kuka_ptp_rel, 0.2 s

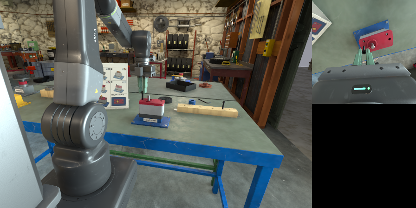R joints 2 18 100 0 62 -168, 436 -78 160, 0 0 -100, -25 -97 0, 12. Torso joints 449. Base. Camera -264 -262 367, 92 15 -36, 17 -98 2

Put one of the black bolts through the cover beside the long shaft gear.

PTP_REL {A1 0.01, A2 1.83, A3 1.48, A4 0.00, A5 -3.32, A6 -0.02}
GRIP(0.4)
